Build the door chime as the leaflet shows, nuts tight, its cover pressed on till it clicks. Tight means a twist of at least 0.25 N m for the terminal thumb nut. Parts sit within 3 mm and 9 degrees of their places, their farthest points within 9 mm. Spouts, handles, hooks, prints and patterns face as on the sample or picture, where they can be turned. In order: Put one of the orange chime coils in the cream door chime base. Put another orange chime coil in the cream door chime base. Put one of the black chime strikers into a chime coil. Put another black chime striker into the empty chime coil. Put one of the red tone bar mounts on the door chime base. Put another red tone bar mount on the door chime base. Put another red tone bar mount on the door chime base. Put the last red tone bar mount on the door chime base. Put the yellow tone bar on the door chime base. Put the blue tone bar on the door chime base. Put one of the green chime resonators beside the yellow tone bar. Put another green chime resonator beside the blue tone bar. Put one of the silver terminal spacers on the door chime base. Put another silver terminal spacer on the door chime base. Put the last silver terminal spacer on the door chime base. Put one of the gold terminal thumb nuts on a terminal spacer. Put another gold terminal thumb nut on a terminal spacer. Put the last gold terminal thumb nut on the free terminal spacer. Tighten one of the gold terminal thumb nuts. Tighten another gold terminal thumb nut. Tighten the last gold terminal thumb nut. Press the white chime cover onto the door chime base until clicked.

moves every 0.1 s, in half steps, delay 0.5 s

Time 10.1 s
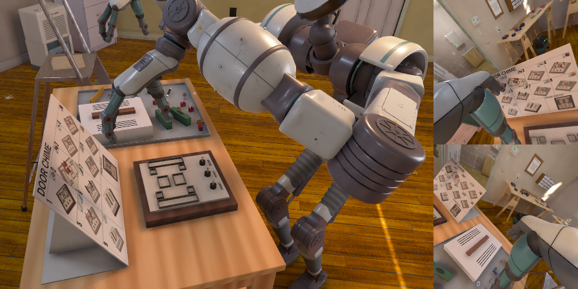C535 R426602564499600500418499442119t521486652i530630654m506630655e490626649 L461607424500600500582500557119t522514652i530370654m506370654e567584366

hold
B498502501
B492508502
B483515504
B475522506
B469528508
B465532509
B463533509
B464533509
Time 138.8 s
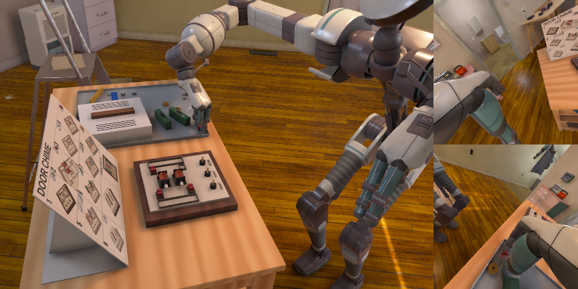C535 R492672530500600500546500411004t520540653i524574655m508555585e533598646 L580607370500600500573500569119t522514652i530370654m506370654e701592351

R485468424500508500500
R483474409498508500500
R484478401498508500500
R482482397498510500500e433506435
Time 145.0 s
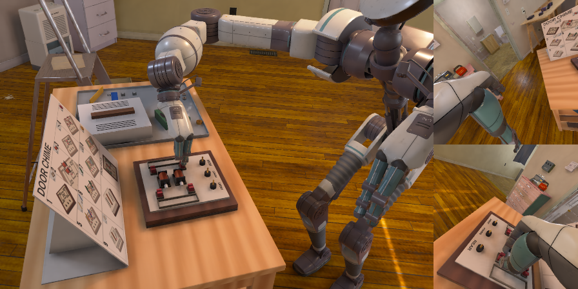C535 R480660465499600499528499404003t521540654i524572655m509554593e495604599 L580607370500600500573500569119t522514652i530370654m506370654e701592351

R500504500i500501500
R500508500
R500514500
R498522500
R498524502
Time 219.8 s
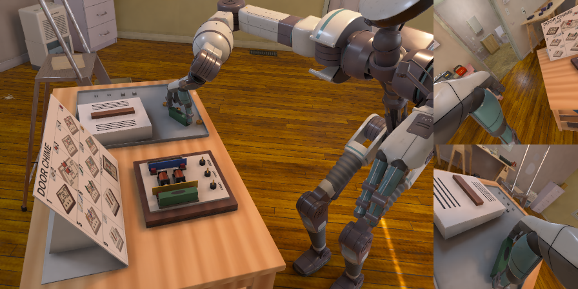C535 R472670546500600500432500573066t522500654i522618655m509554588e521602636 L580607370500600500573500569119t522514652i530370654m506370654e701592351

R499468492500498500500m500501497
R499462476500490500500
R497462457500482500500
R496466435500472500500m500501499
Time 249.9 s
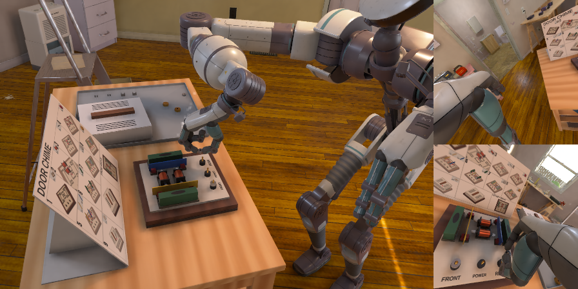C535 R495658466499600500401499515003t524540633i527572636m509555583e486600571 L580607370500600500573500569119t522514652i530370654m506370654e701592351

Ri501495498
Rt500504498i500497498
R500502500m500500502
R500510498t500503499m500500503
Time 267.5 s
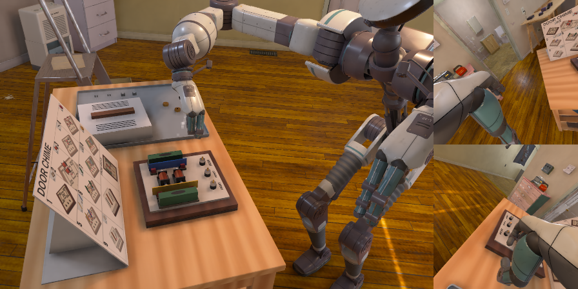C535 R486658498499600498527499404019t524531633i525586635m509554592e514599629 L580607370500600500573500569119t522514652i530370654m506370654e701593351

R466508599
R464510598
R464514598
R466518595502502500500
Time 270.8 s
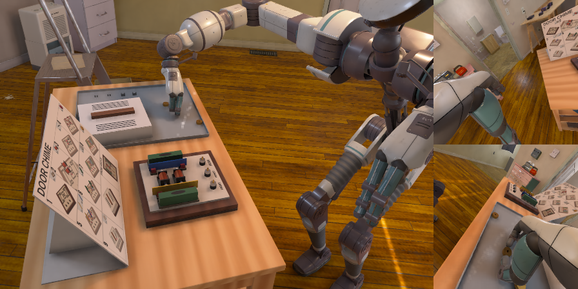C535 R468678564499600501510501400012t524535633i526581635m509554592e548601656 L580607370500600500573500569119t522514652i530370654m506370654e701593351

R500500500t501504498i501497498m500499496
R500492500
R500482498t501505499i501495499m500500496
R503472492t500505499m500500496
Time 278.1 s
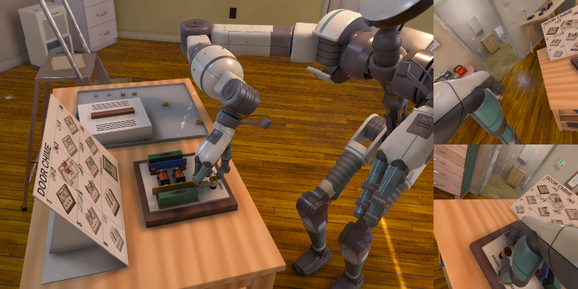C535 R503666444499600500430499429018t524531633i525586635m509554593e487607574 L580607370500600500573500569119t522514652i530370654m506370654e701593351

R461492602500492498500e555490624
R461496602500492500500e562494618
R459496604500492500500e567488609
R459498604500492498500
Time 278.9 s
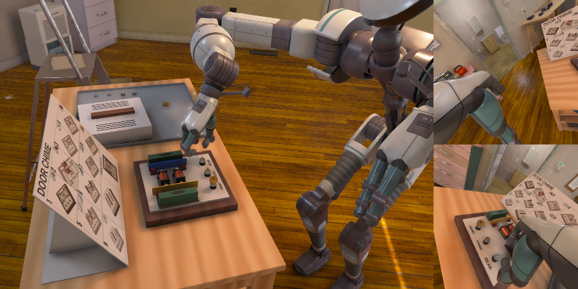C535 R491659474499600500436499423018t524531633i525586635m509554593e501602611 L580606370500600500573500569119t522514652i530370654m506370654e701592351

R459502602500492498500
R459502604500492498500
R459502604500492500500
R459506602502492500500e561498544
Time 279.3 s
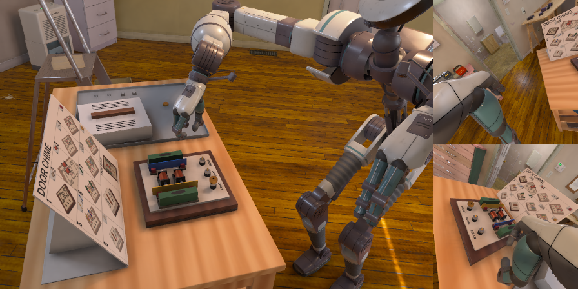C535 R483658496499600499440499420018t524531633i525586635m509554593e517601632 L580606370500600500573500569119t522514652i530370654m506370654e701593351

R459506602502492500500e556502535
R459506602500492500500e553498531
R461510604500494498500e547500526
R459508602500494500500e538502519
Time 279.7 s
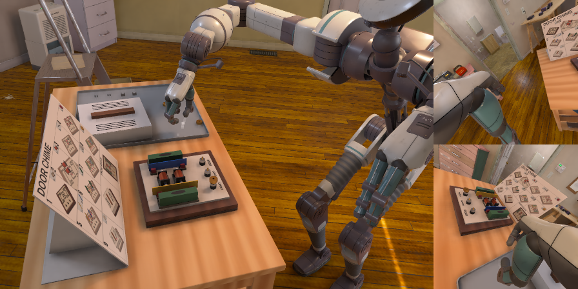C535 R474659518499600499445499416018t524531633i525586635m509554593e533600646 L580607370500600500573500569119t522514652i530370654m506370654e701593351

R459512602500492500500e532504516
R459516602502492500500e527504513
R462518596502492500500e519504508
R467524585502494500500e513506506
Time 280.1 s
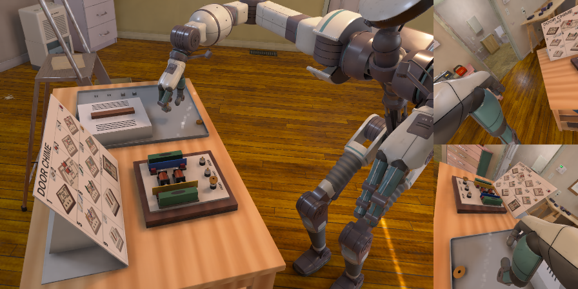C535 R466660540499600499450499413018t524531633i525585635m509554593e546599654 L580607370500600500573500569119t522514652i530370654m506370654e701593351

R476532562500496500500
R483534536500498500500
R494526517
hold
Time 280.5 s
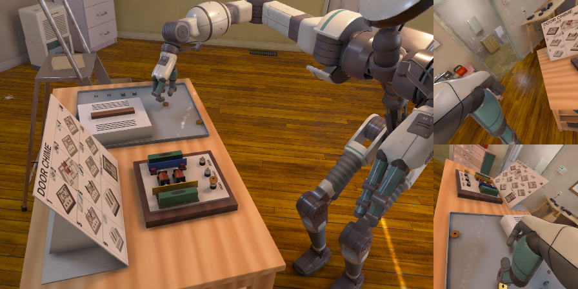C535 R457662562499600499455499411018t524531633i525585635m509554593e553600658 L580606370500600500573500569119t522514652i530370654m506370654e701592351

hold
hold
R509510495e502488502 Le502492500
R517520492502500500500
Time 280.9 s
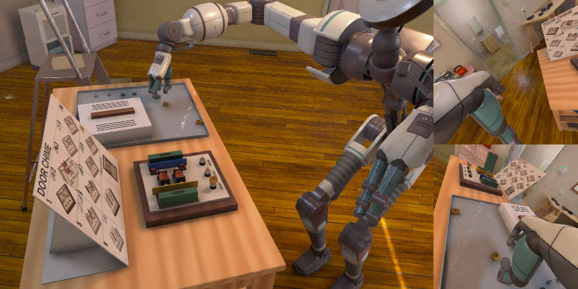C535 R452668575499600499458499409018t524531633i525585635m509554593e555601659 L580606370500600500573500569119t522514652i530370654m506370654e701593351

R519526490
R517528492
R508524497
R502522500
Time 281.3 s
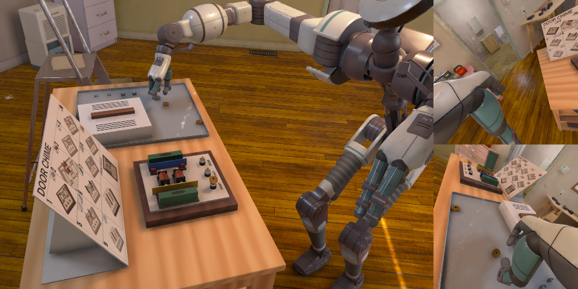C535 R451670576499600499458499409018t524531633i525585635m509554593e555601659 L580607370500600500573500569119t522514652i530370654m506370654e701593351

R500518500
R500512500
R500506500
hold
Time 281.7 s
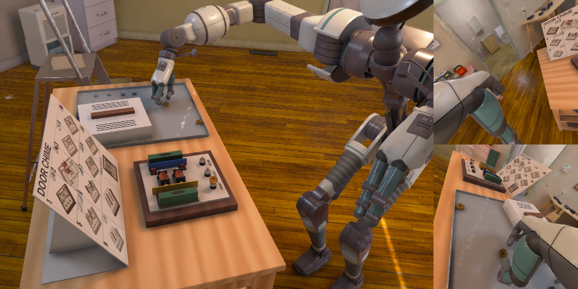C535 R455675575499600500458500409018t524531633i525585635m509554593e556599660 L580607370500600500573500569119t522514652i530370654m506370654e701592351

hold
hold
R500500500t500503500i500497501
Rt500505500i500496501
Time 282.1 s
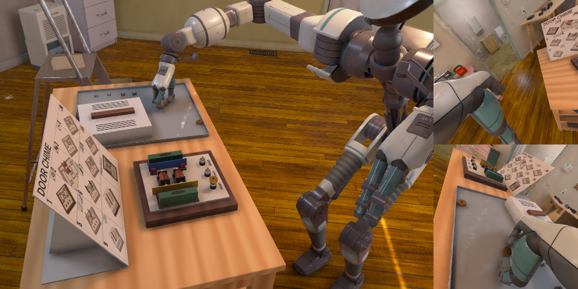C535 R455678575499600500458500409018t524531633i525585635m509554593e555599659 L580607370500600500573500569119t522514652i530370654m506370654e701592351

R500500500i500495500
R500500500i501495500
Ri501495500
Rt500501500i501495500
Rt500502500i500495500
Rt500499499i500499499
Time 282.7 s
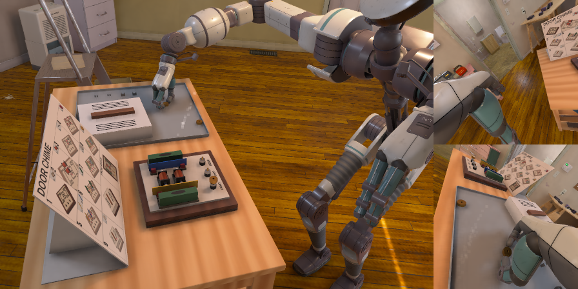C535 R455678574499600500458500409014t524534633i526583636m509554593e555599659 L580607370500600500573500569119t522514652i530370654m506370654e701592351

Rt500501498i500498498m500500498
Rt501504498i501496498m500499496
R500498500i501496498
R500490500t501505499i501495499m500500496
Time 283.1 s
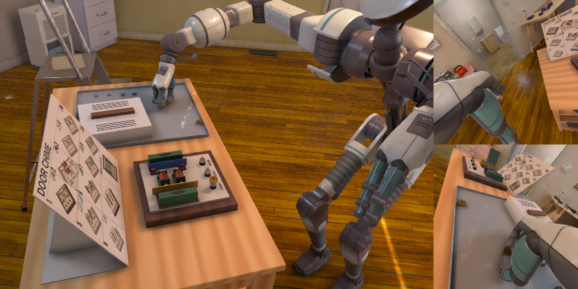C535 R455678575499600500458500409009t524536634i527577636m509554593e555599659 L580607370500600500573500569119t522514652i530370654m506370654e701592351

R500482500m500500496
R503474492t500506498m500500496
R506468483500498500500i501494498m500500496
R512466465500494500500m500500496
R519466448500492500500e489506495
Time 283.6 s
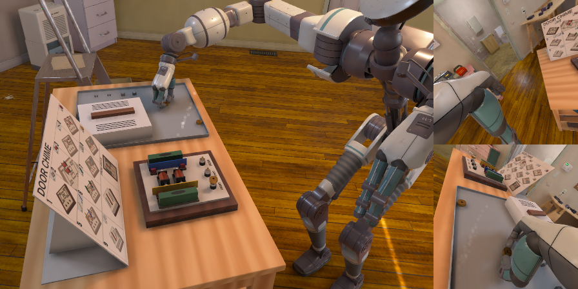C535 R455678574499600500458500409008t524536633i527576635m509553590e555599659 L580607370500600500573500569119t522514652i530370654m506370654e701592351

R527470427500492500500m500500496
R535470410500490500500
R539474398500488500500
R539478396500486500500m500502499
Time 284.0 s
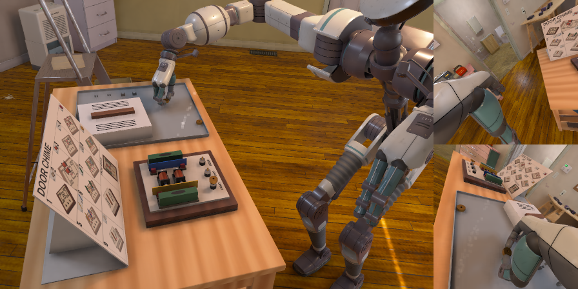C535 R455674573499600500458500409007t524537633i527576635m509553586e556598660 L580607370500600500573500569119t522514652i530370654m506370654e701592351

R539484394498486500500
R539486394498488500500
R539486394500488500500
R541488394500488498500
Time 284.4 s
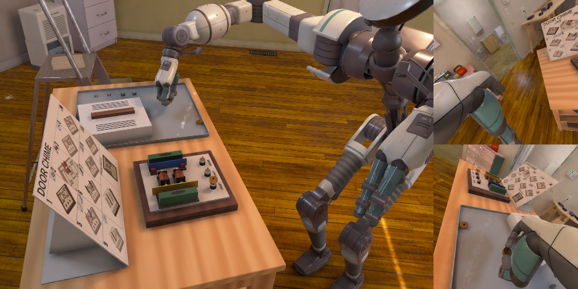C535 R461666558499600500464500407007t524537633i527576636m509554580e552598658 L580606370500600500573500569119t522514652i530370654m506370654e701593351

R541490394498486498500
R539492394498486500500
R539492396498488500500
R541494394500488500500e429508437
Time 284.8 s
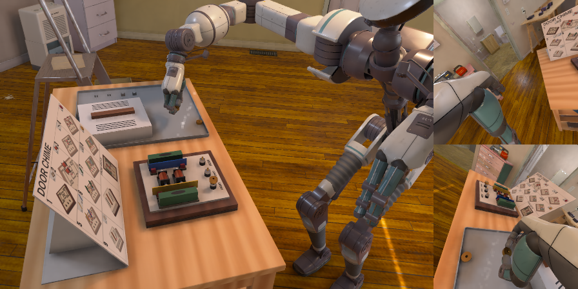C535 R469663536499600500473500404008t524537633i527576636m509555579e542598652 L580607370500600500573500569119t522514652i530370654m506370654e701593351

R541494394500488500500e430502431
R539494394498486500500e430498427
R539494396498486500500
R537492400498488502500
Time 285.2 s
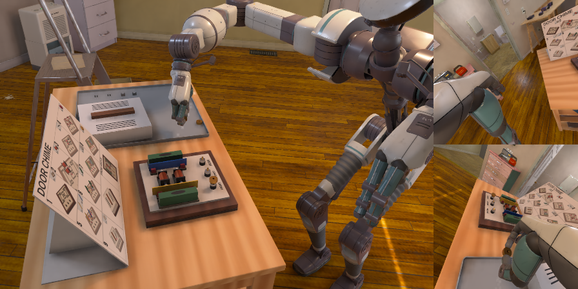C535 R478660513499600500483500402008t524537633i527576636m509555579e528599642 L580607370500600500573500569119t522514652i530370654m506370654e701593351

R533494413498490500500t502505499m500500499
R526498433500492500500
R517506460
R508516481498498500500
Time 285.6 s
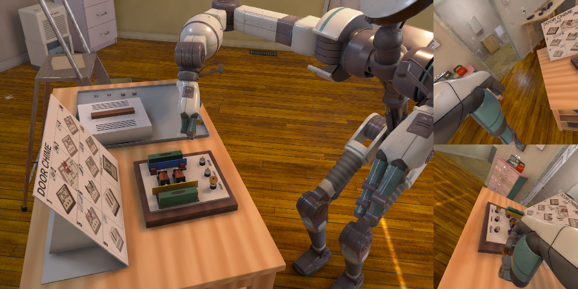C535 R487659491500600500492500400008t524537633i527576636m509555579e513600627 L580606370500600500573500569119t522514652i530370654m506370654e701592351

hold
hold
R500500502
hold
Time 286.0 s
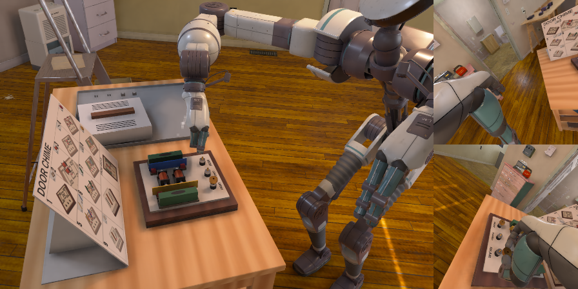C535 R494658473499600500500500400008t524537633i527576636m509556579e501601612 L580607370500600500573500569119t522514652i530370654m506370654e701592351

R500502500
R498510500
R498520500
R500522500
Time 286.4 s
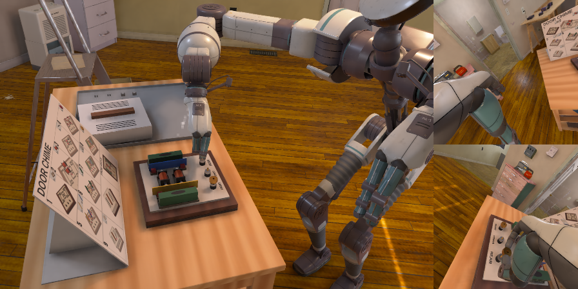C535 R495660470499600499501499400008t525536633i527575636m509555579e500602610 L580606370500600500573500569119t522514652i530370654m506370654e701592351

R500520500
R500514500
R500512500
hold
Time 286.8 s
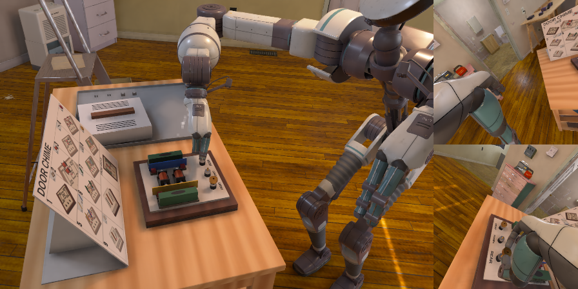C535 R495662470499600499500499400008t525536633i527575636m509555579e500602610 L580607370500600500573500569119t522514652i530370654m506370654e701592351

hold
hold
R500504500502528502500e501492504
R498506502502556502500
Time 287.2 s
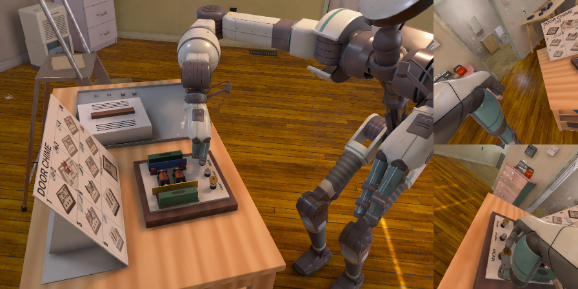C535 R495665470499600499500499400008t525536633i527575636m509555579e500603610 L580607370500600500573500569119t522514652i530370654m506370654e701592351

R500504502500568500500
R500504502500572500500
R498504502500572502500
R498504502502570502500e482506470
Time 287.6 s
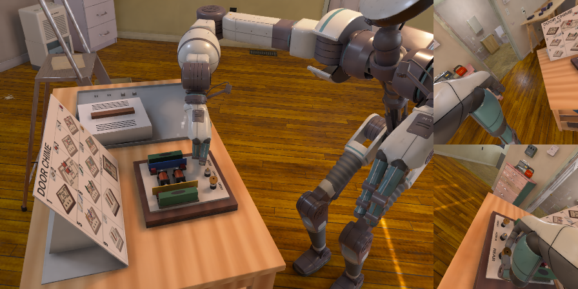C535 R495666470499600499499499400008t525536633i527575635m509555579e500604610 L580607370500600500573500569119t522514652i530370654m506370654e701592351

R498504502502546502500
R498504500502520502500
hold
hold
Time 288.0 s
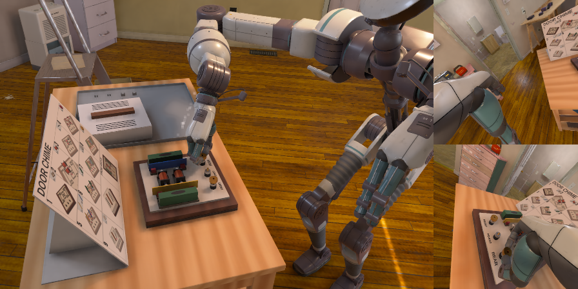C535 R495666471500600500451500413008t524536633i527575635m509555579e500603610 L580606370500600500573500569119t522514652i530370654m506370654e701592351

Rt500505499i500496499
Rt500502499i500498499
Rt500499500i500501500
hold
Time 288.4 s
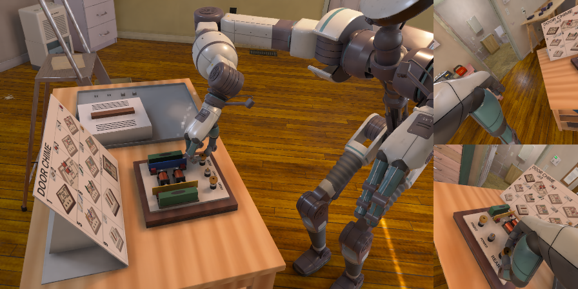C535 R495666471499600500430500429008t524536633i527575635m509555579e498604605 L580607370500600500573500569119t522514652i530370654m506370654e701592351

Rt500499500i500501500
Rt500499500i500501500
R500502500t500497500i500503500
Rt500493501i499508500m500499504
Rt500491502i499509500m500499508
Rt500496500m500498509
Rt500501499i499503500m500499509
Rt500504499m499500506
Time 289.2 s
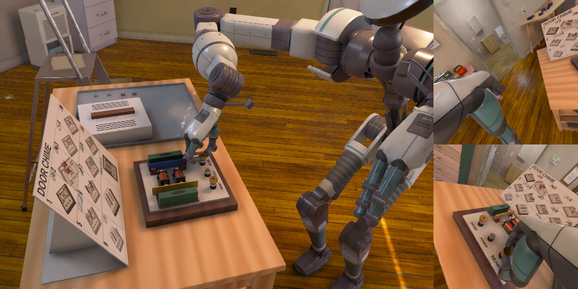C535 R494666471499600501430500429011t524534633i527577635m509555579e498604605 L580607370500600500573500569119t522514652i530370654m506370654e701592351

Rm499501504
Rm500501502
hold
R500498500m500500501
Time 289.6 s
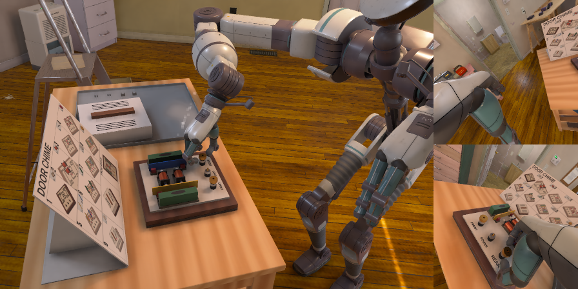C535 R494667471499600501430500429022t524527634i526586635m509554587e498604605 L580607370500600500573500569119t522514652i530370654m506370654e701592351

R500482504500496500500
R498464514500494500500
R495460540500484500500
R494466568500472500500
R491476586498464498500
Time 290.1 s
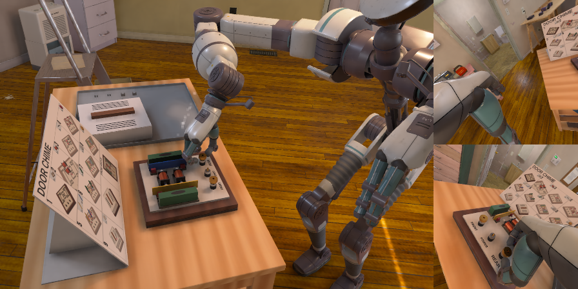C535 R494666471499600501430500429019t524530633i525586635m509554592e498604605 L580607370500600500573500569119t522514652i530370654m506370654e701592351

R489484591498460498500
R487490591500460498500
R487494591500460498500
R489500591500460498500
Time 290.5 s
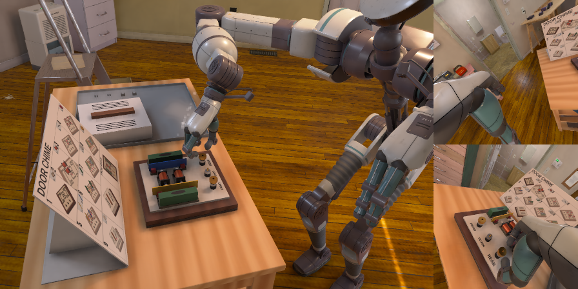C535 R494661474499600501434500425019t524531633i525586635m508554593e500602610 L580607370500600500573500569119t522514652i530370654m506370654e701592351

R488502593498460498500
R489506593498460498500e564498554
R488508593500460498500e557504547
R489514591500460498500e550506536
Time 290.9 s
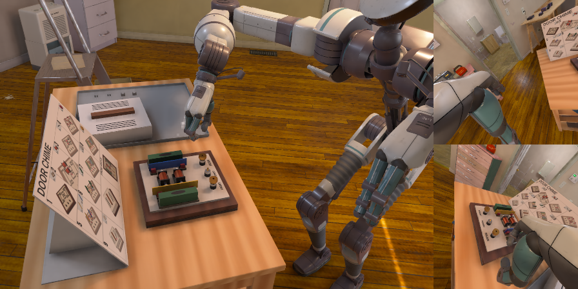C535 R492657493498600500457500410019t524531633i525586635m508554593e516600631 L580606371500600500573500569119t522514652i530370654m506370654e701592351

R487518591500460498500
R489530589502462498500
R490538583502464500500
R492548562502474498500
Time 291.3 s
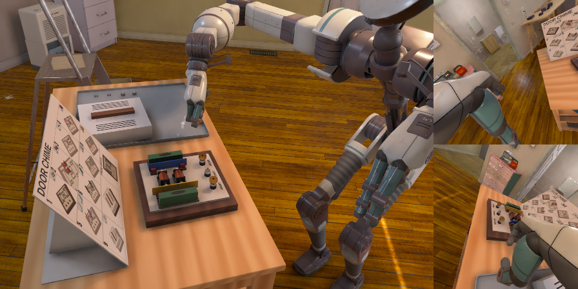C535 R490657512498600499485499401019t524531633i525586635m508554593e531598645 L580606370500600500573500569119t522514652i530370654m506370654e701592351

R496550536502484498500
R498534514
hold
R500502500
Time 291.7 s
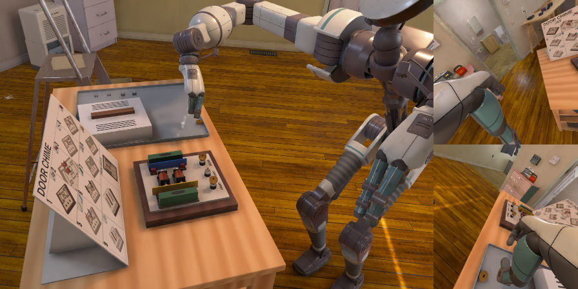C535 R487661531498600499513499401019t524531633i525586635m508554593e541599652 L580606370500600500573500569119t522514652i530370654m506370654e701592351

R500500500500500500500
hold
hold
R510508501
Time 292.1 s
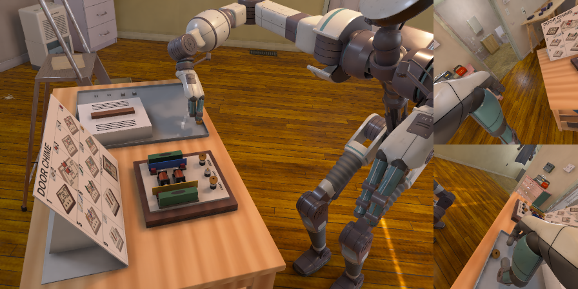C535 R486670540499600499526499404019t524531633i525586635m508554593e543599653 L580607370500600500573500569119t522514652i530370654m506370654e701592351

R520518504
R519526506502500498500
R513526506
R508526501
R502522500
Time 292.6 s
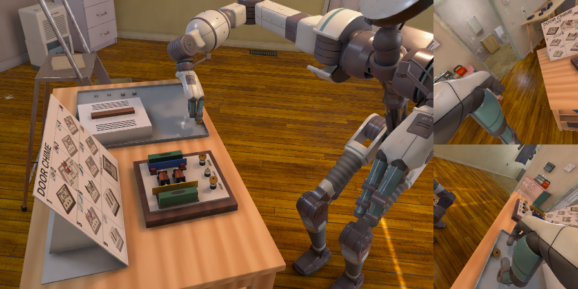C535 R486670540499600499526500404019t524531633i525586635m508554593e543599653 L580607370500600500573500569119t522514652i530370654m506370654e701592351

R500516500
R500512500
hold
hold
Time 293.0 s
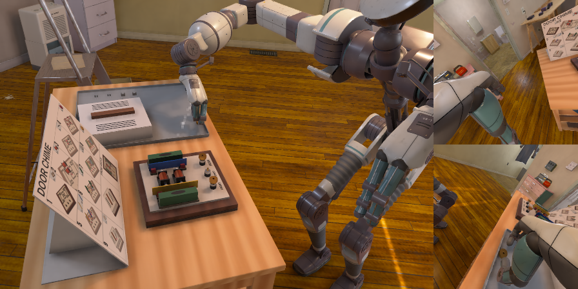C535 R490675541499600500526500404019t524531633i525586635m508554593e544598654 L580606370500600500573500569119t522514652i530370654m506370654e701592351

hold
R500500500t500503500i500497501
R500498500t500505500i500496501
Ri501495500e502508502
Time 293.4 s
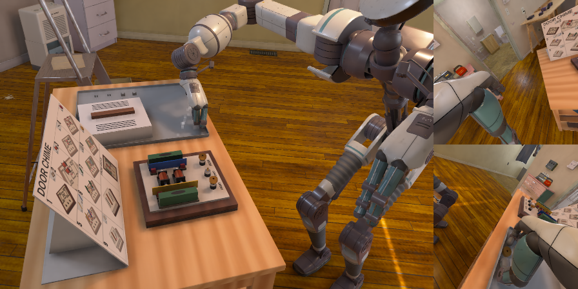C535 R490678541500600500526500404019t524531633i525586635m508554593e543598653 L580607370500600500573500569119t522514652i530370654m506370654e701592351

Ri501495500
Ri501495500
Rt500501500i500495500
Rt500502500i500495500
Rt500498500i500499500
Rt500501499i500498499m500500499
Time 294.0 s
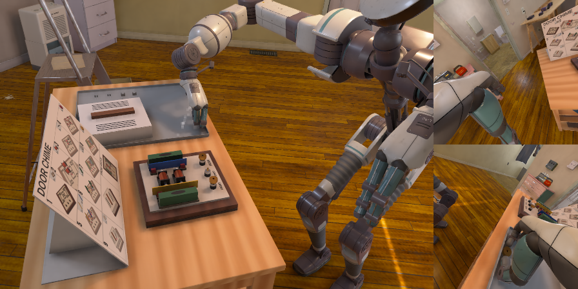C535 R490678541500600500526500404013t524534633i526582636m508554593e544599653 L580607370500600500573500569119t522514652i530370654m506370654e701592351

Rt501503498i501497498m500500496
R500500500t501505498i501496498
R500492500i501496498m500500496
R500482500t500505499i501494498m500500496
